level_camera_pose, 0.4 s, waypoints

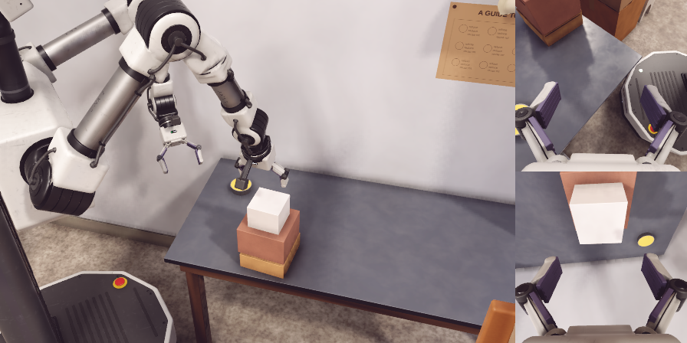R -4 871 1064, 13 94 31, -92 0 38, 96. L -244 1003 1280, 31 60 -74, -92 0 -38, 96. Camera 1170, -2 62 78, 100 2 0
R499718516513594531408500538096 L439751570531560426408500462096

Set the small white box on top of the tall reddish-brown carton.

done
